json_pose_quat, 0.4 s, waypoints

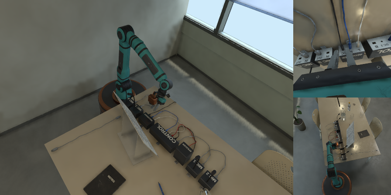R 578 253 835, 29 -38 -88, 80 59 0, 22. Base. Camera 1540 54 1929, -70 10 -71, 7 100 7
{"arm": {"position": [0.578, 0.253, 0.835], "rotation": [0.220, 0.436, 0.865, -0.110], "gripper": 0.022}, "base": [0.000, 0.000, 0.000]}

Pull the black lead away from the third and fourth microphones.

{"arm": {"position": [0.484, 0.400, 0.838], "rotation": [0.162, 0.443, 0.878, -0.080]}}
